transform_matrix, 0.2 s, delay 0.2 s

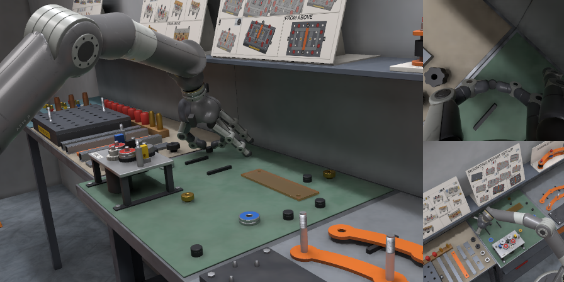R 845 30 19, 39 12 -91, 33 -94 2, 12, tips 0 -20 158, 30 107 170, 0 15 160, -30 113 166. Base. Camera -132 -750 388, 76 60 -27, 60 -80 -9
matrix: 0.862 0.328 0.387 0.845 0.308 -0.944 0.116 0.030 0.404 0.019 -0.915 0.019; gripper: 0.012; thumb: 0.000 -0.020 0.158; index: 0.030 0.107 0.170; middle: 0.000 0.015 0.160; ring: -0.030 0.113 0.166
base: 0.000 0.000 0.000

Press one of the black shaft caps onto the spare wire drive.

matrix: 0.856 0.344 0.386 0.815 0.321 -0.939 0.126 0.026 0.405 0.016 -0.914 0.037; gripper: 0.000; thumb: 0.000 -0.011 0.153; index: 0.030 0.099 0.175; middle: 0.000 0.001 0.152; ring: -0.030 0.100 0.174
